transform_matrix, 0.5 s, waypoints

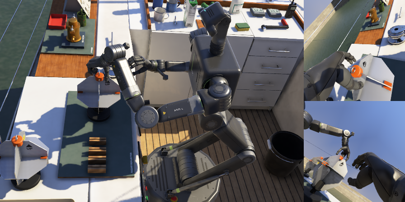R 378 -160 181, 86 47 -20, 13 18 98, 40, tips 15 19 124, 21 74 125, 4 74 125, -13 75 122, -27 76 109. L 543 -5 275, -2 -2 -100, -75 66 0, 70, tips 16 -4 124, 24 -89 125, 7 -89 125, -10 -41 64, -22 -40 57. Base. Camera 531 1277 1359, -14 -71 -69, -99 9 11
right matrix: -0.497 0.127 0.859 0.378 0.863 0.178 0.473 -0.160 -0.093 0.976 -0.198 0.181; gripper: 0.040; thumb: 0.015 0.019 0.124; index: 0.021 0.074 0.125; middle: 0.004 0.074 0.125; ring: -0.013 0.075 0.122; little: -0.027 0.076 0.109
left matrix: -0.659 -0.752 -0.017 0.543 -0.752 0.659 -0.015 -0.005 0.022 0.003 -1.000 0.275; gripper: 0.070; thumb: 0.016 -0.004 0.124; index: 0.024 -0.089 0.125; middle: 0.007 -0.089 0.125; ring: -0.010 -0.041 0.064; little: -0.022 -0.040 0.057
base: 0.000 0.000 0.000

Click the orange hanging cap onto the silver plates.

right matrix: -0.497 0.126 0.859 0.378 0.863 0.179 0.472 -0.161 -0.094 0.976 -0.198 0.181; gripper: 0.041; index: 0.022 0.074 0.125; middle: 0.004 0.075 0.125
left matrix: -0.659 -0.752 -0.015 0.537 -0.752 0.660 -0.015 0.001 0.021 0.001 -1.000 0.308; gripper: 0.071; index: 0.024 -0.090 0.125; ring: -0.010 -0.040 0.066; little: -0.021 -0.040 0.059
